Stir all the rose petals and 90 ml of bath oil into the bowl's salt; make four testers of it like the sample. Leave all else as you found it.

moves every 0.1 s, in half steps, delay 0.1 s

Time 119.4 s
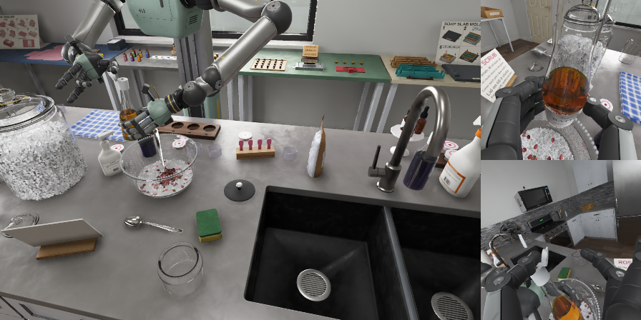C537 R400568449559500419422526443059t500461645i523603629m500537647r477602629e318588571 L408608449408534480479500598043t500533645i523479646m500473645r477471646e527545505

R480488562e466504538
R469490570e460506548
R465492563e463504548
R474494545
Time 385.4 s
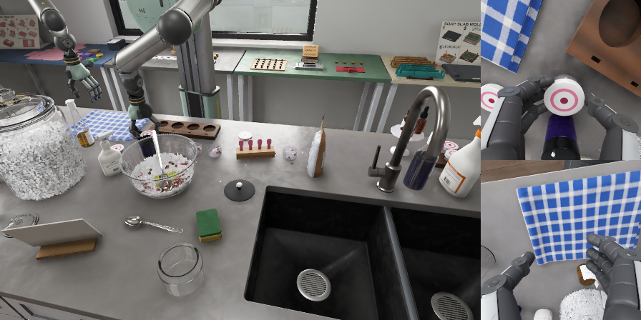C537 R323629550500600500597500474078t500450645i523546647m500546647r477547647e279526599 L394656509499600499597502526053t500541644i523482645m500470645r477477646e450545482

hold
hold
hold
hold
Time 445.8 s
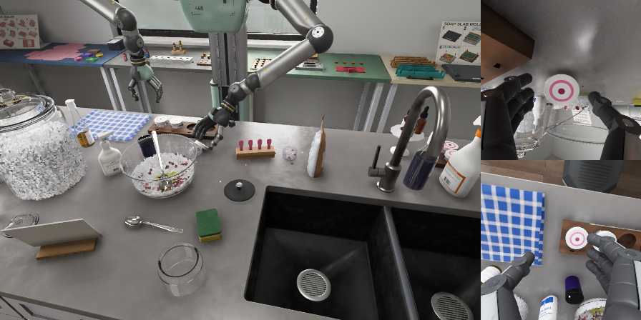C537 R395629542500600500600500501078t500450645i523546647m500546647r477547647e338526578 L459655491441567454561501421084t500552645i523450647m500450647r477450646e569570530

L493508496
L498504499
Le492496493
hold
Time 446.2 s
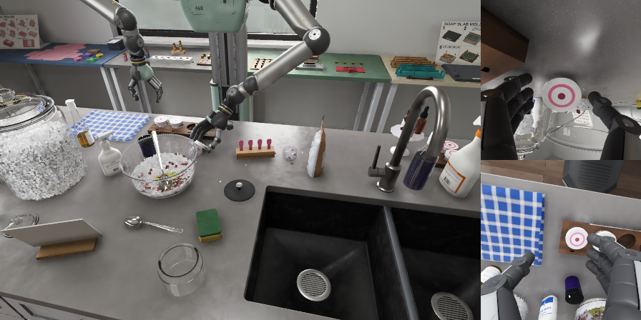C537 R395629543500600500600500501078t500450645i523546647m500546647r477547647e338526578 L458657490441567454562501421084t500552645i523450647m500450647r477450646e567571529

hold
L501498503
Lt500495500i500503500m500503500r500504500
Lt500494500i500504500m500505500r500505500
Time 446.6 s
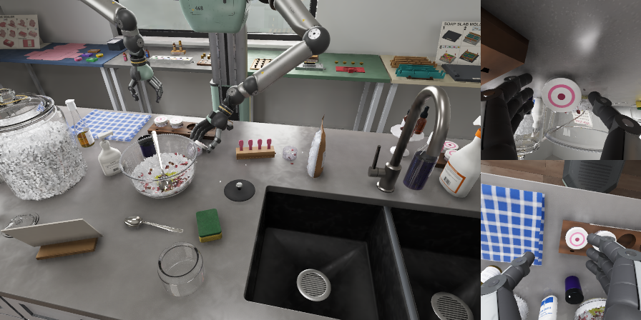C537 R395629543500600500600500501078t500450645i523546647m500546647r477547647e338526578 L458657490441566454562501421083t500551645i523450647m500451647r477451646e567571529

Lr500505500
Li500504500m500505500r500505500
Li500504500m500505500r500505500
Li500504500m500505500r500505500
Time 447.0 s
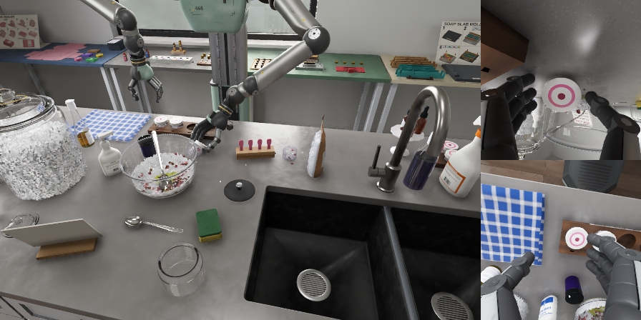C537 R395629543500600500600500501078t500450645i523546647m500546647r477547647e338526578 L458657490441566454562501421073t500546645i523454647m500456647r477456646e567570529

Lt500498500i500505500m500505500r500505500
Lt500497500i500505500m500505500r500505500
Lt500496500i500505500m500505500r500505500
Lt500496500i500505500m500505500r500505500
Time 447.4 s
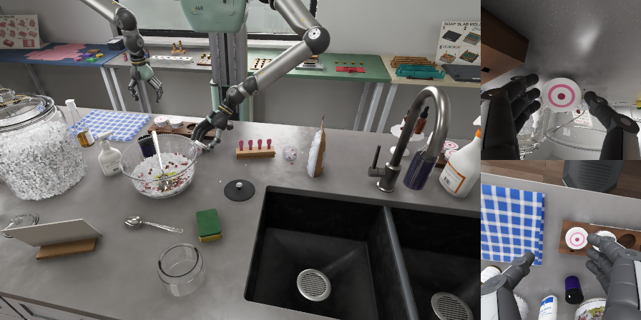C537 R395629543500600500600500501078t500450645i523546647m500546647r477547647e338526578 L458657490441566454562501421064t500544645i523460647m500462647r477462646e567570529

Lt500495500i500505500m500505500r500505500
Lt500495500i500505500m500505500r500505500
Lt500495500i500505500m500505500r500505500
Lt500501500i500505500m500500499r500505500
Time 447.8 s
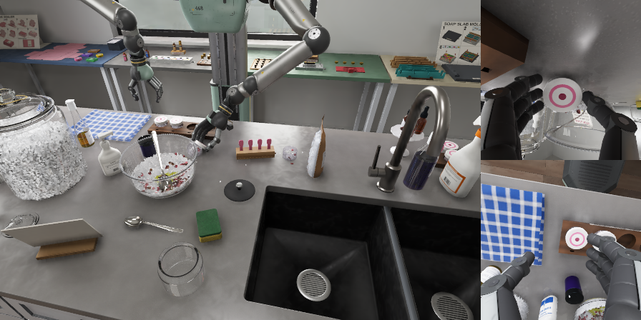C537 R395629543500600500600500501078t500450645i523546647m500546647r477547647e338526578 L458657490441566454562501421058t500541645i523466647m500466647r477468647e567570529

Li500506500r500505500
Li500506500r500505500
Li500506499r500505500
Li500506500m500500501r500505500
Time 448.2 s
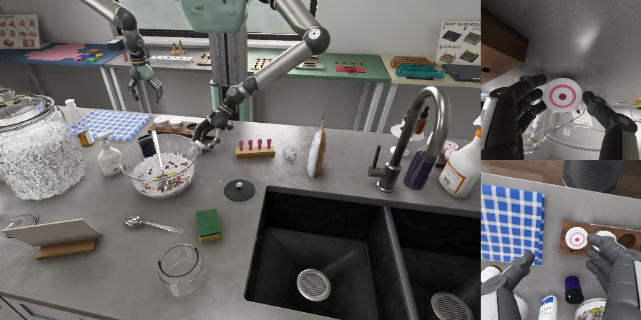C537 R395629543500600500600500501078t500450645i523546647m500546647r477547647e338526578 L458657490441566454562501421059t500542645i523472647m500465646r477473647e567570529

Li500506500r500505500
Li500505500r500499500
Lt500499500i500501500r500501500
Lt500486498i500505498m500507499r500506498
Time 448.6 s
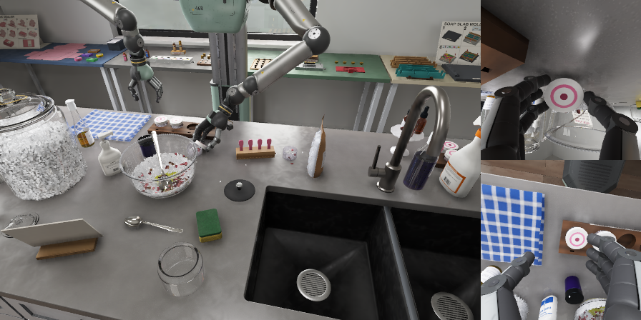C537 R395629543500600500600500501078t500450645i523546647m500546647r477547647e338526578 L458657490441566454562501421061t500543645i523476647m500465647r477475647e567570529

Lt500473494i500511496m500513497r500513496
Lt500466490i500517494m500517496r500517494
Lt500468491
Lt500467491i500519494m500518496r500518495
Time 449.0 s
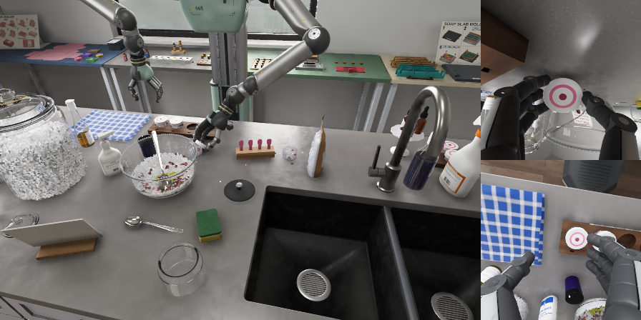C537 R395629543500600500600500501078t500450645i523546647m500546647r477547647e338526578 L458657490441567454562501421054t500539644i523476646m500467646r477477646e567570529

hold
hold
L504494505
L509488508
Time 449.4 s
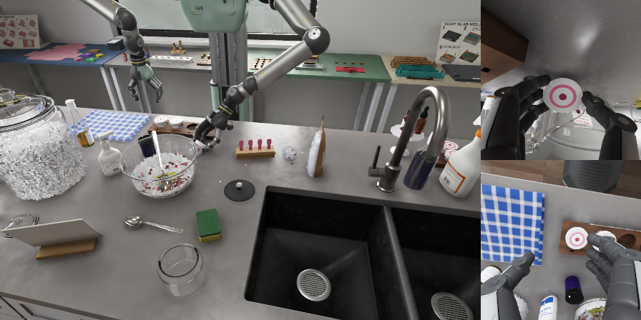C537 R395629543500600500600500501078t500450645i523546647m500546647r477547647e338526578 L458656491441567454562501421054t500539644i523476646m500468646r477477646e568570529

L516476512
L519464516
L516446512
L509434508502500497500
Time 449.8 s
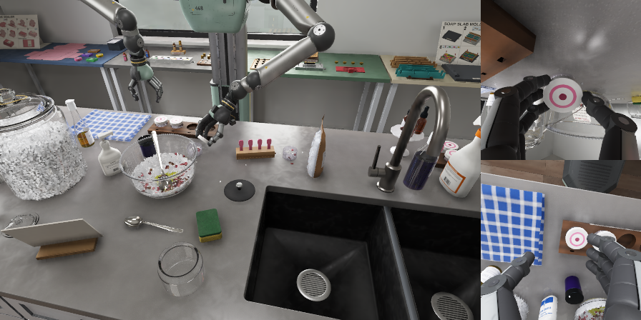C537 R395629543500600500600500501078t500450645i523546647m500546647r477547647e338526578 L462649493441567454562501421054t500539644i523476646m500468646r477477646e573566531

L498446499509496489500
L487470490516494481500
L476484481520494477500
L472492477524492475500e410466443
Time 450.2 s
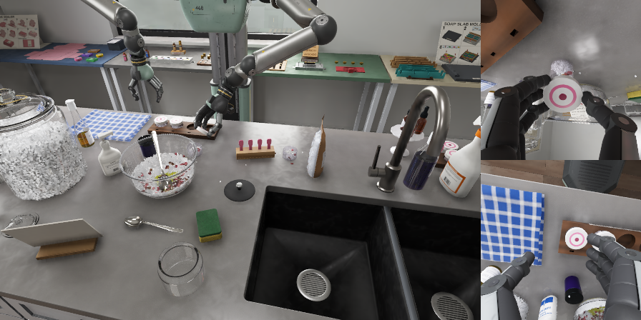C537 R395629543500600500600500501078t500450645i523546647m500546647r477547647e338526578 L460641492449575459564501423054t500539644i523476646m500468646r477477646e571561527

L472496477525492473500
L473496479524492470500
L474496480524490470500
L474496480525490473500
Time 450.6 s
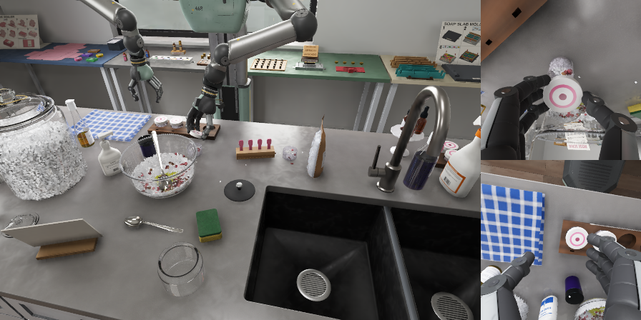C537 R394629542500600500600500501078t500450645i523546647m500546647r477547647e338526578 L453641486470592474570502428054t500539644i523476646m500468646r477477646e545553514

L473496479525492473500
L473498479523492472500
L474498480523492472500
L476498481522492474500e366476512
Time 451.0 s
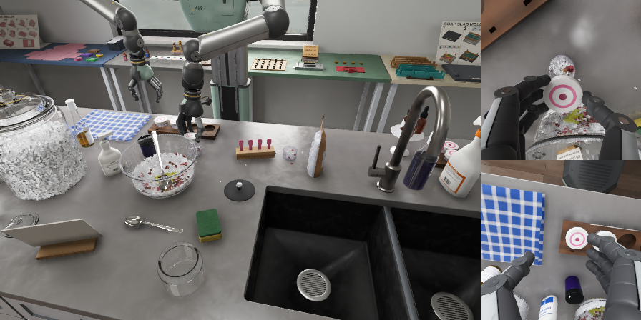C537 R394629543500600500600500501078t500450645i523546647m500546647r477547647e338526578 L447641482490599491574501433054t500539644i523476646m500468646r477477646e520549512

L484498488517494482500e394476515
L491496492509496489500e428484516
hold
hold
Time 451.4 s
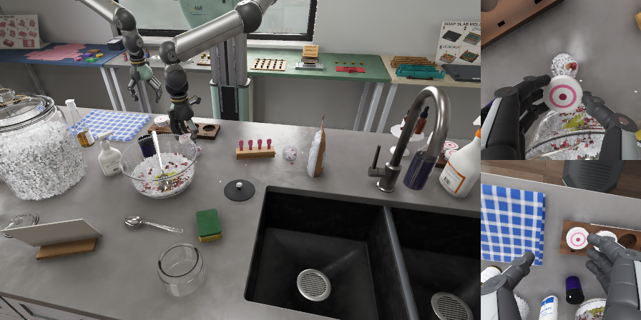C537 R394629543500600500600500501078t500450645i523546647m500546647r477547647e338526578 L444641480500600500577500436054t500539644i523476646m500468646r477477646e504545515

L507498500
hold
L502500504
L507506511499500502500
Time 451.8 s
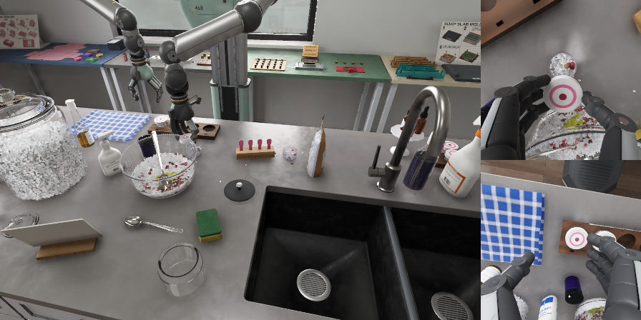C537 R395629543500600500600500501078t500450645i523546647m500546647r477547647e338526578 L445641479500600500577500436054t500539644i523476646m500468646r477477646e504545515

L515512518495500504500
L529522529489500510500
L536530537487500514500
L528532531489500510500
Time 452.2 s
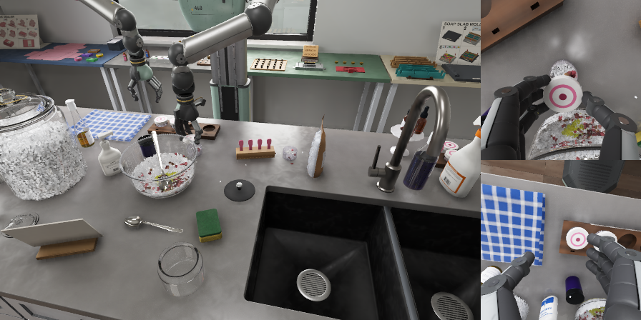C537 R394629543500600500600500501078t500450645i523546647m500546647r477547647e338526578 L449646485494600493577500436054t500539644i523476646m500468646r477477646e518549512

L513530517
L500524504
L494516499
L495508497502500501500
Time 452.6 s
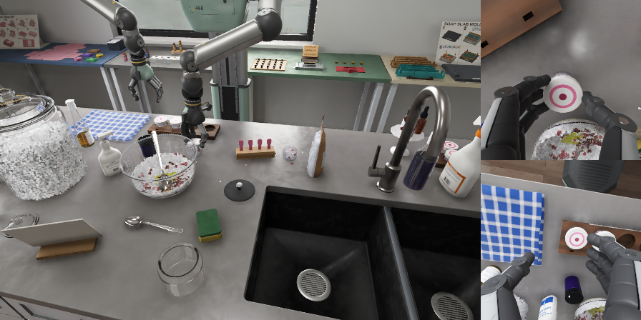C537 R394629543500600500600500501078t500450645i523546647m500546647r477547647e338526578 L450652486493599491577500436054t500539644i523476646m500468646r477477646e520553513

L497502494503500499500
L499502495506500494500
L499502497511500490500
L499504497513500489500
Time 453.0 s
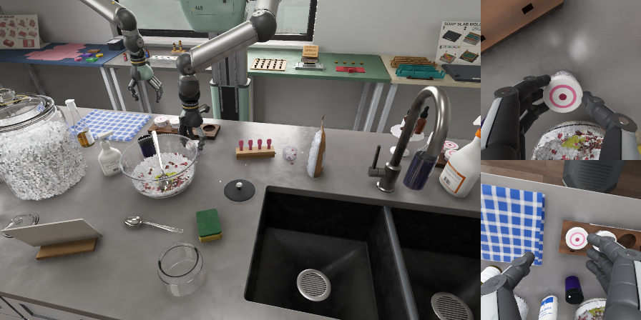C537 R395629543500600500600500501078t500450645i523546647m500546647r477547647e338526578 L449653485497600496577500436054t500539644i523476646m500468646r477477646e514553514

L498506499513500489500
L500504500511500490500
L502504501507500495500e463494508
hold
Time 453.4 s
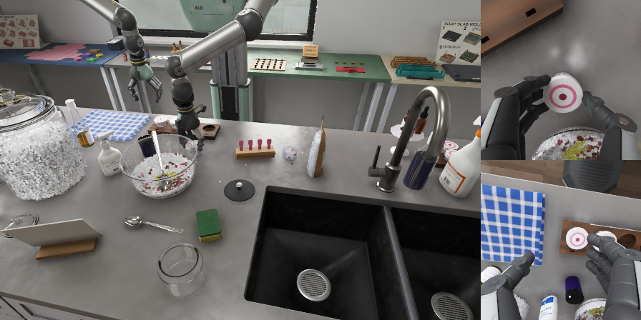C537 R394629543500600500600500501078t500450645i523546647m500546647r477547647e338526578 L449653485503600504577500436054t500539644i523476646m500468646r477477646e504552516

L503502502
L503504502500500500500
hold
hold
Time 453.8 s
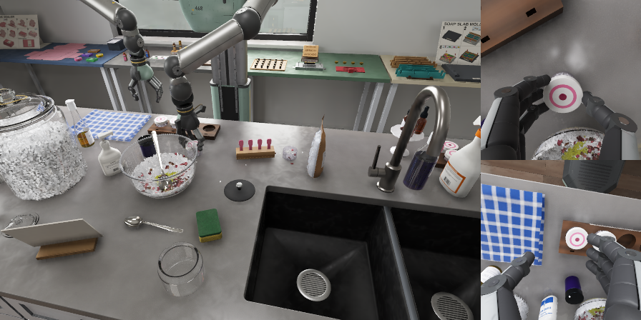C537 R395629543500600500600500501078t500450645i523546647m500546647r477547647e338526578 L449653484504600504577500436054t500539644i523476646m500468646r477477646e503551516

L502502504500500500500
L502502504498500496500e484494504
L502500504496500495500e477490503
L502498504494500494500e479490504
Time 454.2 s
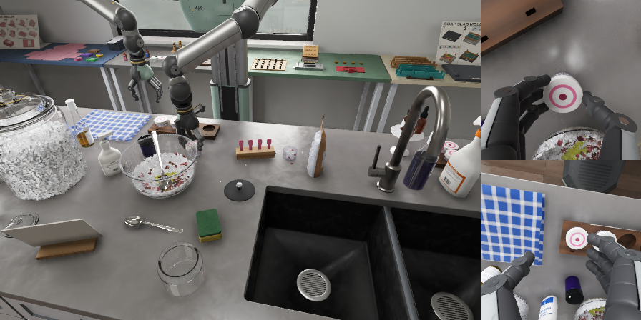C537 R394629543500600500600500501078t500450645i523546647m500546647r477547647e338526578 L448653485506600502577497436054t500539644i523476646m500468646r477477647e501550516

L504498500496500495500
L507498500
L509500501502500501500
L507500500504500505500
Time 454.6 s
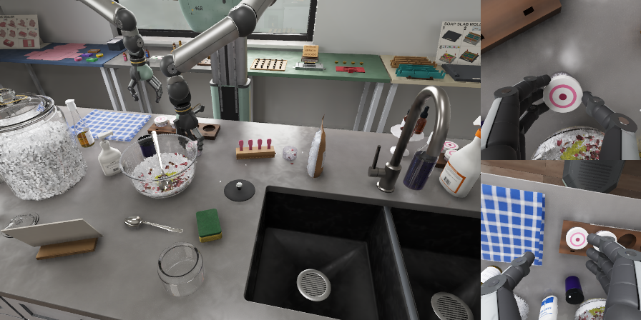C537 R394629543500600500600500501078t500450645i523546647m500546647r477547647e338526578 L449653484508600501577494436054t500539644i523476646m500468646r477477647e500549516

L504502500507500508500
L504502500508500510500
L504502500505500507500
L503500502502500504500
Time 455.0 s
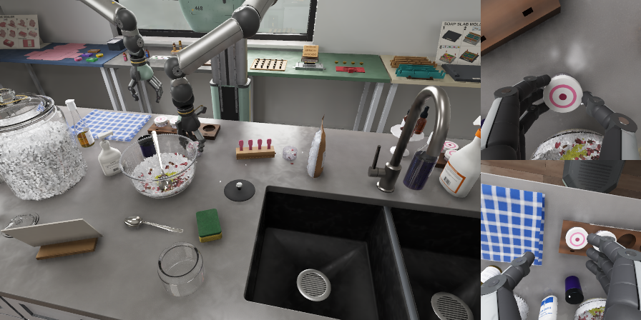C537 R394629543500600500600500501078t500450645i523546647m500546647r477547647e338526578 L450654484503600505577502436054t500539644i523476646m500468646r477477647e503550515

hold
hold
hold
hold
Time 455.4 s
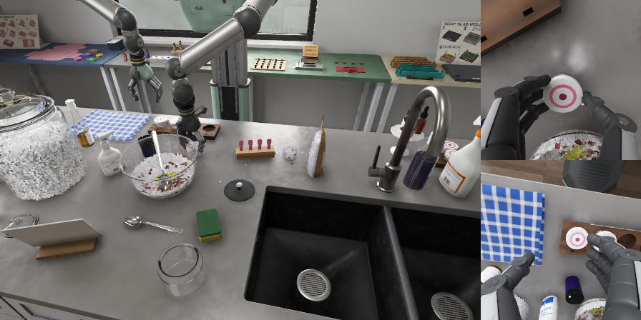C537 R394629543500600500600500501078t500450645i523546647m500546647r477547647e338526578 L449654484502600506577502436054t500539644i523476646m500468646r477477647e504550515

L505498503
L506498501
Li500520494r500518494
hold
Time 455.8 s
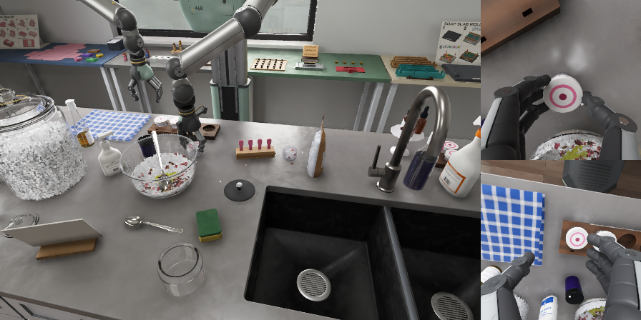C537 R394629543500600500600500501078t500450645i523546647m500546647r477547647e338526578 L450654484502600506577502436054t500539644i523476646m500468646r477477647e504550515

hold
hold
L503500502
L503504502
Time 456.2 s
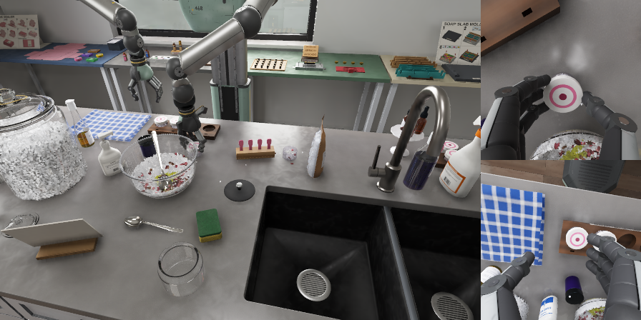C537 R394629543500600500600500501078t500450645i523546647m500546647r477547647e338526578 L450654484502600506577502436054t500539644i523477647m500468646r477477647e504550515

L502508504
L502512504
L504520505
L504524505
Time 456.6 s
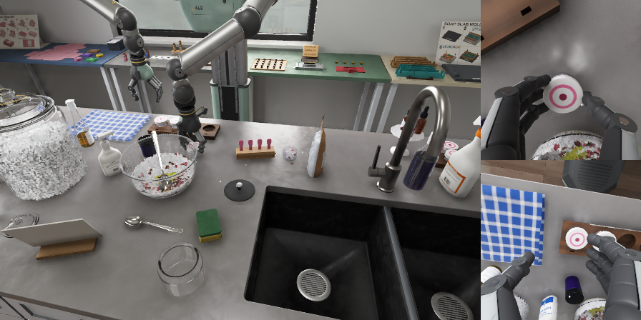C537 R394629543500600500600500501078t500450645i523546647m500546647r477547647e338526578 L450655484502600506577502436054t500539644i523477647m500468646r477478646e503551516

L504526505502500501500t500467490i500518494m500517496
L504526505
hold
L505526503
